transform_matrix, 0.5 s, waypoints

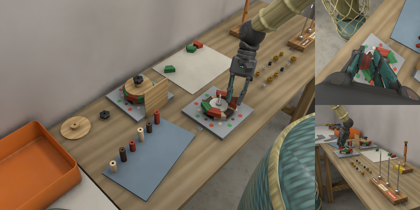R 581 -44 109, -41 27 -87, 55 83 0, 25. Camera -130 351 865, 69 -11 -71, -18 -98 -2
matrix: -0.723 0.554 -0.412 0.581 0.483 0.833 0.271 -0.044 0.493 -0.004 -0.870 0.109; gripper: 0.025

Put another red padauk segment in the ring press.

matrix: -0.719 0.561 -0.410 0.582 0.489 0.828 0.275 -0.043 0.494 -0.003 -0.870 0.101; gripper: 0.019
